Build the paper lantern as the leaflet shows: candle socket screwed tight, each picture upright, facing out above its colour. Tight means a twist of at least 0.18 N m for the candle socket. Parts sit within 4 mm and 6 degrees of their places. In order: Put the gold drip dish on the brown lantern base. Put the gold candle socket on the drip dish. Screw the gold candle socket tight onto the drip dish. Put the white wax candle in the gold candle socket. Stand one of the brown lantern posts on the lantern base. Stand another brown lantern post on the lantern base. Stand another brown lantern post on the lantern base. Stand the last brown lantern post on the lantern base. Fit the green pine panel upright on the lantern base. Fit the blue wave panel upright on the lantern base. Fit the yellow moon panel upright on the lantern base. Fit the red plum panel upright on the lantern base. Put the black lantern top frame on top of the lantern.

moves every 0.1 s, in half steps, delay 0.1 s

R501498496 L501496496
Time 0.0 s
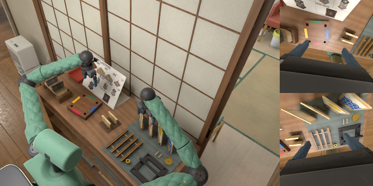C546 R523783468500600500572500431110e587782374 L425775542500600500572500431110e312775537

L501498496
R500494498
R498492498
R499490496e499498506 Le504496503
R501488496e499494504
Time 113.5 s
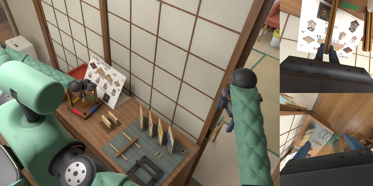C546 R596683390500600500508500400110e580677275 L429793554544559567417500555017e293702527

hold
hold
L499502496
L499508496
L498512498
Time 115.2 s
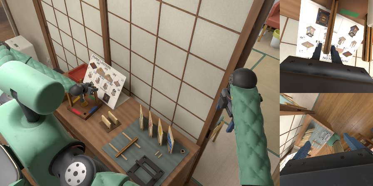C546 R596683390500600500508500400110e580677275 L430801553544559567417500555027e297704530

L496490497
L493476493
L492468485498496500500
L494468475496490501500
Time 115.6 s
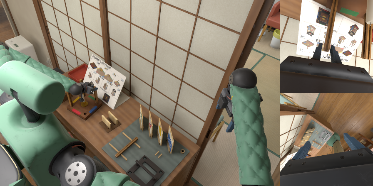C546 R596683391500600500508500400110e580677275 L429798553544559567417500555027e296704529

L499478467493482505500
L506496460489476506500
L511506455485470506500
L513512453485466508500
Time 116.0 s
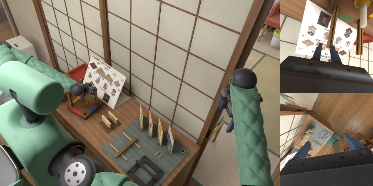C546 R596683390500600500508500400110e580677275 L430796545532565568409501542027e300704531

L512514451485466508500e592510547
L510512447483466505500e591506542
L508510447481466503500e584512533
L510512447481466503500
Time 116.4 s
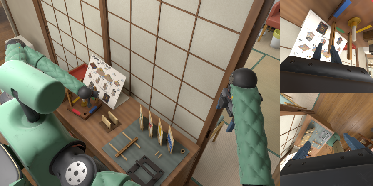C546 R596683391499600500508500400110e580677275 L432799535512575565402500518027e316705540

L510514449482466501500
L512514449482464501500
L512514449482466499500
L514514450482468497500
